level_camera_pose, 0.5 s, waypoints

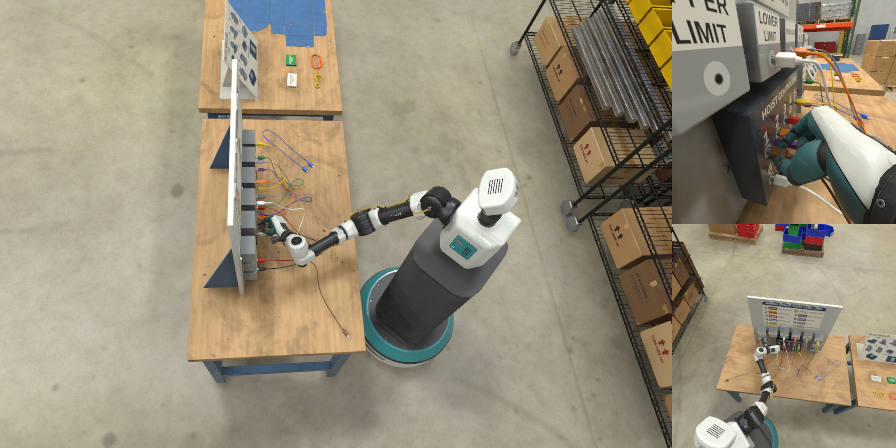R -93 1811 894, -68 71 16, -5 -26 96, 1, tips 13 36 123, 16 59 126, 7 45 62, -10 43 56, -22 42 51. Base. Camera 1968, 11 88 45, 99 -12 0
R477953474432571516495474596001t500500500i500500500m500500500r500500500l500500500 B500500500

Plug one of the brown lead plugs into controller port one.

R478953474431571514493475596000t507531485i508463480m500499501 B501500501
